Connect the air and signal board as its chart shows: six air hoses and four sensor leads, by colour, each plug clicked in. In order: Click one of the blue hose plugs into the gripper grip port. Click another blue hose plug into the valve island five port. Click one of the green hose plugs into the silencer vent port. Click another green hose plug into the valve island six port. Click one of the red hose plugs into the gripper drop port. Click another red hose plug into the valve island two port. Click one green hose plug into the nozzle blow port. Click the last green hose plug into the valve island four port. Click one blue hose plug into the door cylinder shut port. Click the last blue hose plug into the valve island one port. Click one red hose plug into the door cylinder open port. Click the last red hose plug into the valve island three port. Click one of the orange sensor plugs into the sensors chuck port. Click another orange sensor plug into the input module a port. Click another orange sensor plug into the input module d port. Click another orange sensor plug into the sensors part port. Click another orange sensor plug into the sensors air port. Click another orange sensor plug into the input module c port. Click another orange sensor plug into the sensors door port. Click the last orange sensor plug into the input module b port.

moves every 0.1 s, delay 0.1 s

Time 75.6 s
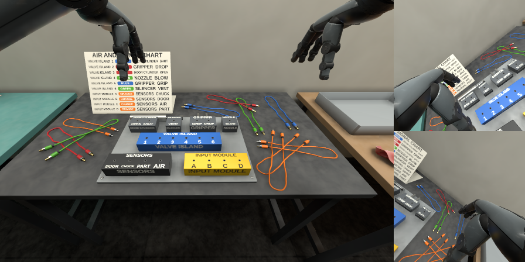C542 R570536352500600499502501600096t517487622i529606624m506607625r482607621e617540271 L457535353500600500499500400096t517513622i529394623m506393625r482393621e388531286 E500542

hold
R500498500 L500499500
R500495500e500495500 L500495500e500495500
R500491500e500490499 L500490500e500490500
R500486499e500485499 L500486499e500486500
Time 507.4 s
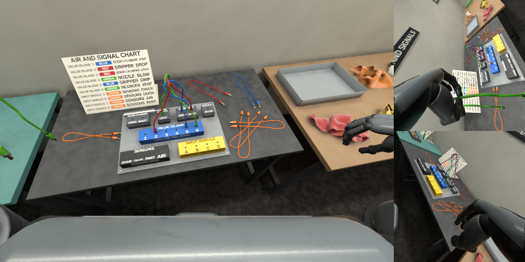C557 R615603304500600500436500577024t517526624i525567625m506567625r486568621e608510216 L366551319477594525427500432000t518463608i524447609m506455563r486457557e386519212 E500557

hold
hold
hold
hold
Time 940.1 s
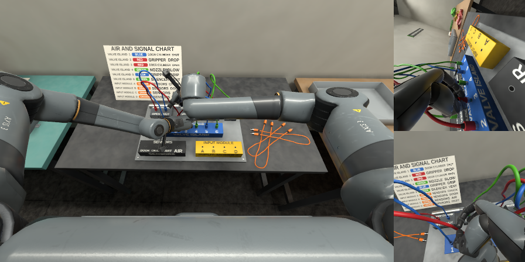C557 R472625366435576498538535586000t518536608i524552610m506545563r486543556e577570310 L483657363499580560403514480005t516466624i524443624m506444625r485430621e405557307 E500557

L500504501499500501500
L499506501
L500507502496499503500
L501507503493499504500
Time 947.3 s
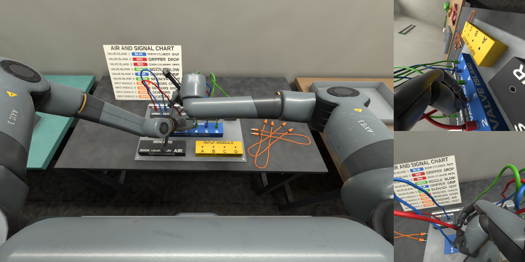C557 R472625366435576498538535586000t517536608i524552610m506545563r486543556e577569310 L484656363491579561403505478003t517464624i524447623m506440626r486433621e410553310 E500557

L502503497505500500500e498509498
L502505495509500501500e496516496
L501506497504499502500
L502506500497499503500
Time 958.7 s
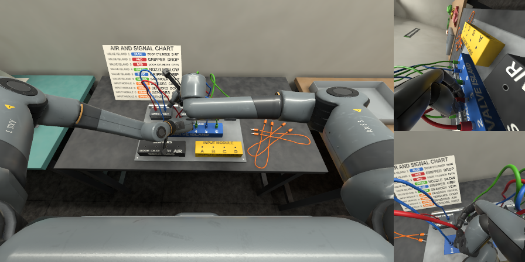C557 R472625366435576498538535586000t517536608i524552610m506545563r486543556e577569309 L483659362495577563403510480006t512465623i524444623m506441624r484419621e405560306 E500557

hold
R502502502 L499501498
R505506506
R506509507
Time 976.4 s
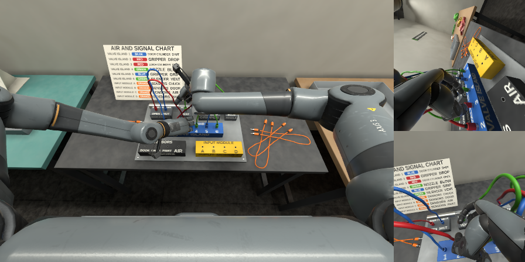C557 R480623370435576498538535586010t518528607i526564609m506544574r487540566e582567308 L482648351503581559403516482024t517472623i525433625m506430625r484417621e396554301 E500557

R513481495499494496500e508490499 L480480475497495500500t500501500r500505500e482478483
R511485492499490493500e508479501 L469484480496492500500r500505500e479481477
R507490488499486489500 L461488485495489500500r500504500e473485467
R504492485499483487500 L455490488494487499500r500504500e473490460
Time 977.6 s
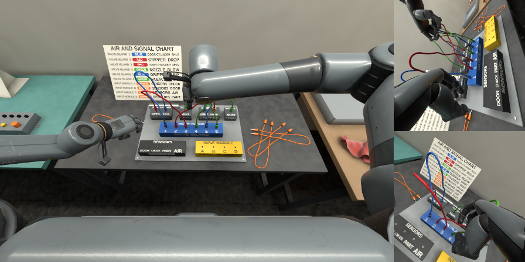C557 R491612352491597477489522597009t518528607i526564609m506544575r487540566e585546310 L428637340483593534427511433024t517473623i525433625m506433625r486432621e373536262 E500557

R505504489505484490500 L458502511495488498500
R504505492504488492500 L467502508496491498500
R503505494504490494500e497495501 L474501507497493498500
R504506495504490494500 L473502506497492498500
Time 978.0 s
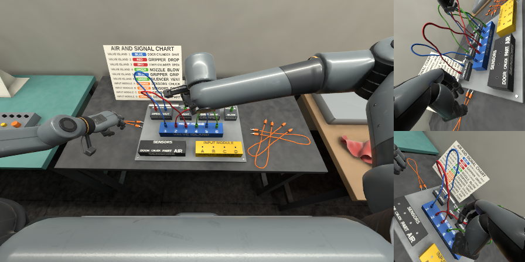C557 R493613348509598485470517594009t518528607i526564609m506544575r487540566e584543310 L411638344482595524439508422024t517473623i525433625m506433625r486432621e372536257 E500557

R505507493506488493500 L468503510497490497500e497511493
R506510491508484492500 L461506515496488496500e497515496
R507512489510482491500 L460511520495486496500e498517505
R508512489511482491500 L468513528496486496500e501517518
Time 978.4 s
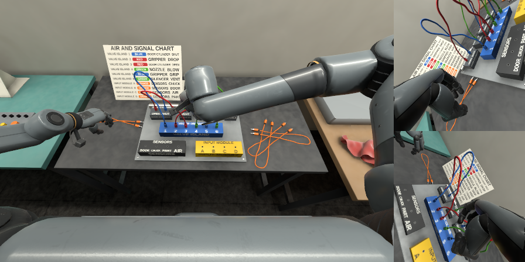C557 R496617345522598499452512587009t518528607i526564609m506544575r487540566e584542310 L396639349484597515452506412024t517473623i525433625m506433625r486432621e371540255 E500557

R508512490511482492500 L473517531496486495500e504519526
R509513490511481492500 L476519533497486495500
R509513489511481493500 L476519533497487496500
R510513488512482494500 L477519533497487495500
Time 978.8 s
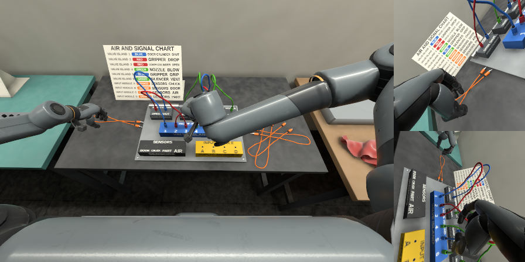C557 R500622341531592523431506572009t518528607i526564609m506544575r487540566e587543308 L384647362490599507472503404024t517473623i525433625m506433625r486432621e372549264 E500557

R510512489513482495500 L477519533498486495500
R509512489513482496500 L477520532498486495500
R510513490513482497500e515509490 L480516529498488496500
R511513490513482498500e516508488 L485512523499491497500
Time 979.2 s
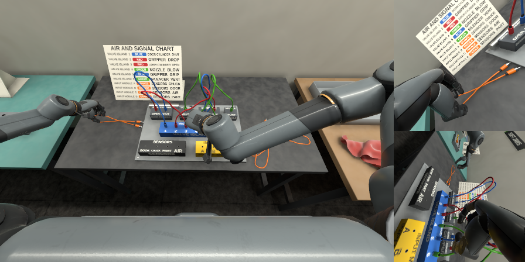C557 R504627337528583548414499551009t518528607i526564609m506544575r487540566e593547305 L374656376498600501492500400024t517473623i525433625m506433625r486432621e378561276 E500557

R510511491511484498500 L492507513500495499500
R508509492509487499500
R504505495505493500500
L500500500
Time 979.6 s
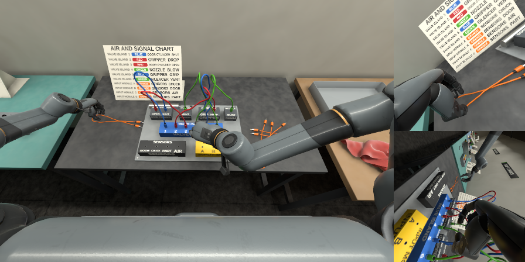C557 R507631334517574566405495530009t518528607i526564609m506544575r487540566e599551300 L371658381500600500499500400024t517473623i525433625m506433625r486432621e383568282 E500557

hold
R499500501500500500500
hold
hold
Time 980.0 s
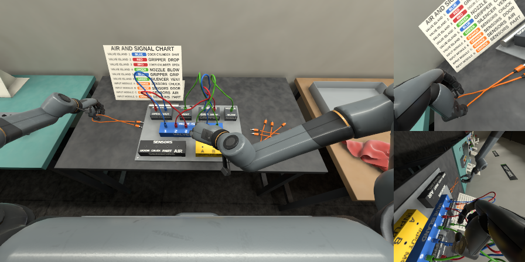C557 R507631334517573566405495530009t518528607i526564609m506544575r487540566e600551299 L371659381500600500499500400024t517473623i525433625m506433625r486432621e383568282 E500557

hold
hold
R500500499
hold
R501500500
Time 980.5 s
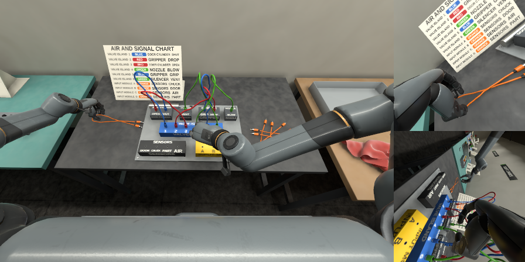C557 R507631334516573566405495530009t518528607i526564609m506544575r487540566e600551299 L371659381500600500499500400024t517473623i525433625m506433625r486432621e383568282 E500557

hold
hold
Lt500501500i500499500
Lt500507502i501491502m500506497r500503499
Lt500520502i502478502m500518482r501517489
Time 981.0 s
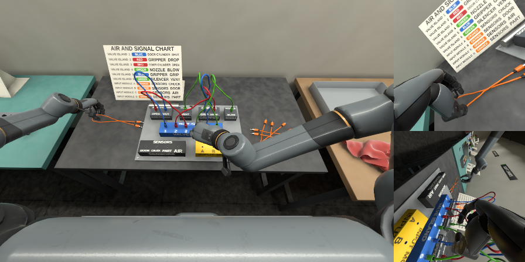C557 R507631334516573566405495530009t518528607i526564609m506544575r487540566e600551299 L371659381500600500499500400025t517474623i525432625m506433624r486433621e383568282 E500557

Lt500531500i502471500m500522465r502525471
Lt501532497i503473498m500515461r501524455
Li502482497m500506470r500510462
Lt500511497m500501484r500502478
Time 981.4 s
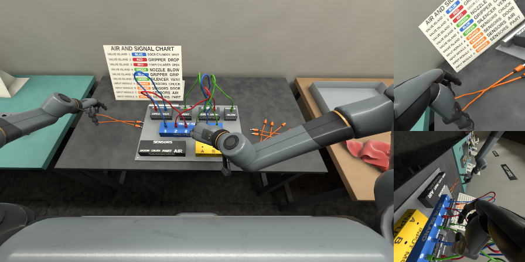C557 R507631334517573566405495530009t518528607i526564609m506544575r487540566e600551299 L371659381500600500499500400061t517506624i528400625m506455586r487460584e383568282 E500557

Lm500501493r500501492
Lr500500494
hold
Lm500500499
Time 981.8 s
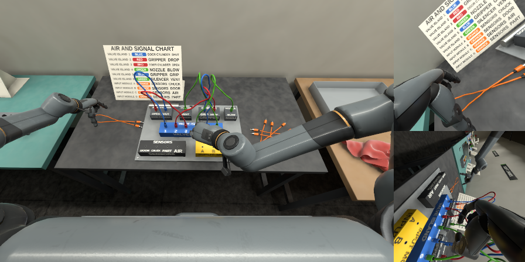C557 R507631334517573566405495530009t518528607i526564609m506544575r487540566e600551299 L371659381500600500499500400070t517513622i529395624m506456576r487460568e383568282 E500557

hold
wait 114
L500500478t500489502i500504501
L500501456500499500500t500484501i499510501
L498501447t500483497i499511501
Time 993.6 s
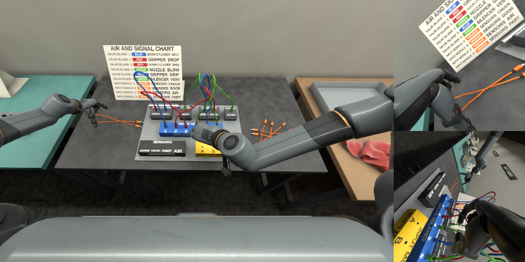C557 R507631334516573566405495530009t518528607i526564609m506544575r487540566e600551299 L371659377500600500499500400068t517511622i529396624m506456575r487460567e381566279 E500557

L499501448500499499500t500487492i499512498
L500502458t500487485i499512492
L500504472t500489487i499512487
L501505497t500490492i499511486
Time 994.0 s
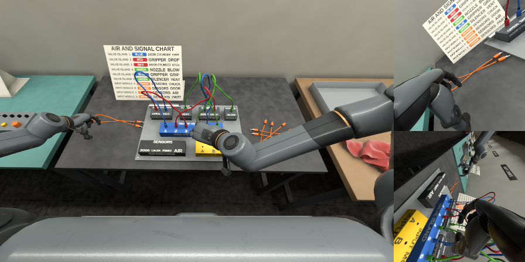C557 R507631335516573566405495530009t518528607i526564609m506544575r487540566e600551300 L371659357500600500500500400039t517490616i527412623m506456575r487460567e373558264 E500557

L501504521500499500500t500490497i499510491
L501504539t500488499i499511496
L500503548t500490500i499510499
R501500500 L500503550500499500500t500497500i499503500
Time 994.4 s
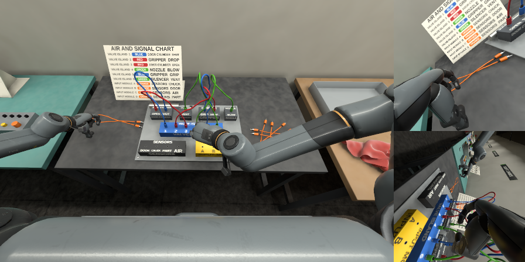C557 R507631334517573566405495530009t518528607i526564609m506544575r487540566e600551300 L371661363500600500501500400019t517477608i526427609m506456575r487460567e375561269 E500557

L500503546t501500499i500504498m500500499r500500499
R500500499 L500506531t500507500i500502500m500500501r500500501
L500509517500499501500t500501500i499505500m500500501r500500501
L500506507t500498500m500500501r500500501
